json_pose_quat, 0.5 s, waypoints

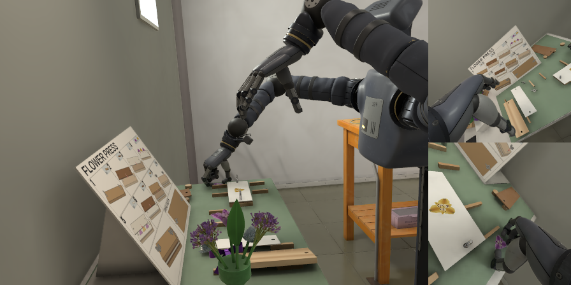R 604 -124 5, 0 0 -100, 89 45 0, 19, tips 16 24 106, 17 72 107, 6 44 67, -10 41 60, -21 40 55. L 456 301 321, 0 0 -100, -100 0 0, 96, tips 15 12 123, 21 -106 124, 4 -106 125, -13 -107 122, -28 -104 102. Base. Camera 546 1054 423, 5 -98 -21, -100 -3 -8
{"right": {"position": [0.604, -0.124, 0.005], "rotation": [0.001, -0.523, -0.852, 0.000], "gripper": 0.019, "thumb": [0.016, 0.024, 0.106], "index": [0.017, 0.072, 0.107], "middle": [0.006, 0.044, 0.067], "ring": [-0.010, 0.041, 0.060], "little": [-0.021, 0.040, 0.055]}, "left": {"position": [0.456, 0.301, 0.321], "rotation": [0.000, -0.707, 0.707, 0.000], "gripper": 0.096, "thumb": [0.015, 0.012, 0.123], "index": [0.021, -0.106, 0.124], "middle": [0.004, -0.106, 0.125], "ring": [-0.013, -0.107, 0.122], "little": [-0.028, -0.104, 0.102]}, "base": [0.000, 0.000, 0.000]}

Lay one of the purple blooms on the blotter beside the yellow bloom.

{"right": {"position": [0.604, -0.125, 0.045], "gripper": 0.016, "thumb": [0.017, 0.026, 0.105], "index": [0.017, 0.069, 0.107]}, "left": {"rotation": [0.001, -0.707, 0.707, -0.001]}}
